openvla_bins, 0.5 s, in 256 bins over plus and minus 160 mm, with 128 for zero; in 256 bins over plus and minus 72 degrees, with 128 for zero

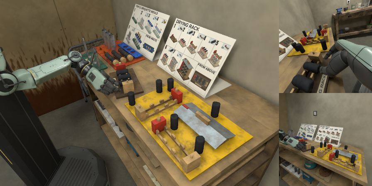R -117 -33 1061, 75 36 55, 27 58 -76, 21, tips 19 28 148, 20 85 150, 8 52 89, -14 48 80. Base. Camera 656, -9 -79 -61

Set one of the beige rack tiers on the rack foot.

117 123 121 128 128 128 48 128 128 128 128 128 128 128 128 128 128 128 128 128 128 128
